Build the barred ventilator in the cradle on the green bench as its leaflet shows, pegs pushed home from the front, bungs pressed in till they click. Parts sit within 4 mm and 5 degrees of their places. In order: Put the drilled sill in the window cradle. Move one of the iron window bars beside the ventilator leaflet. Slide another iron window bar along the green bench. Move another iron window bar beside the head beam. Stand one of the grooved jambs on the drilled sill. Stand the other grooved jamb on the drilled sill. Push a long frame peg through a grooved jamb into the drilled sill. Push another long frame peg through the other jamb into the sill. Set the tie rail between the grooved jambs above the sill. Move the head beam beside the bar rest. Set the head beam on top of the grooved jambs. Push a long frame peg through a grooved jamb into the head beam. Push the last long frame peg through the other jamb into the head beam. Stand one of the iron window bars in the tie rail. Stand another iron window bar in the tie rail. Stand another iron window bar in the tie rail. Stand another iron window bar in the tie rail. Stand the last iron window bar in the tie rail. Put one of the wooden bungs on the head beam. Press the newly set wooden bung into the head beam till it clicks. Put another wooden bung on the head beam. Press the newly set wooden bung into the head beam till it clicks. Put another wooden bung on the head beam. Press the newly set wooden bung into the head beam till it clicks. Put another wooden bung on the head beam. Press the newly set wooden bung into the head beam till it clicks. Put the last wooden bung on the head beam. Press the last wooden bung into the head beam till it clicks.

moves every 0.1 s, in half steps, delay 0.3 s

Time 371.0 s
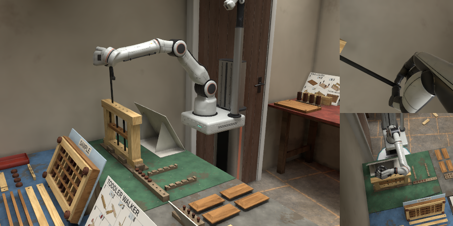C516 R407558738526515595404500527000t524551654i526578657m510564589r486561580l469559573e508536727

R502498502
hold
hold
R504496500
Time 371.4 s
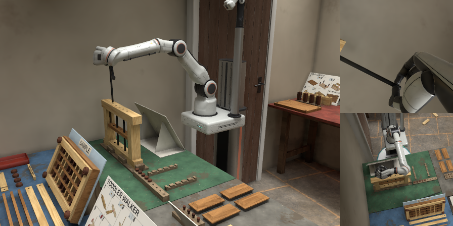C516 R407557738526515595404500527000t524551654i526578657m510564588r486561580l469559573e508535727

R504496498
R504498497
R504498498
R504498498
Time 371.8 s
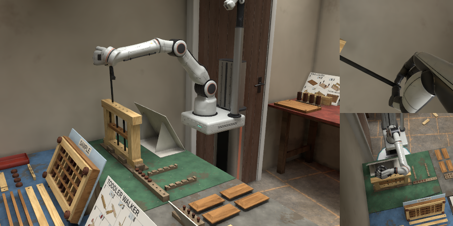C516 R407557738526515595404500527000t524551654i526578657m510564588r486561580l469559573e508535727

R504498498
R504498498
R504496498
hold
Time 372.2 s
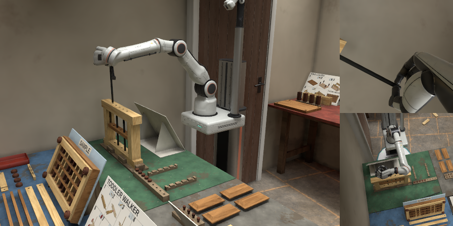C516 R408557737526515595404500527000t524551654i526578657m510564589r486561580l469559573e509535726

hold
hold
hold
R500498500
